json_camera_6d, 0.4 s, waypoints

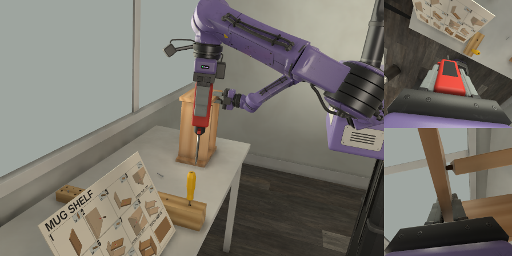R 86 -155 1550, -95 -17 26, -8 94 34, 22. L 23 -50 774, -9 93 35, 8 -34 94, 46. Base. Camera 1458, 7 -94 -34
{"right": {"position": [0.086, -0.155, 1.550], "rotation": [0.305, -0.305, 0.902, -0.076, 0.937, 0.342], "gripper": 0.022}, "left": {"position": [0.023, -0.050, 0.774], "rotation": [-0.993, -0.113, 0.041, 0.078, -0.342, 0.936], "gripper": 0.046}, "base": [0.000, 0.000, 0.000]}

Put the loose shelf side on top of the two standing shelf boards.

{"right": {"position": [0.087, -0.148, 1.553], "rotation": [0.305, -0.304, 0.903, -0.084, 0.935, 0.343], "gripper": 0.000}, "left": {"position": [0.024, -0.051, 0.773], "rotation": [-0.993, -0.114, 0.041, 0.078, -0.343, 0.936], "gripper": 0.036}, "base": [0.000, 0.000, 0.000]}
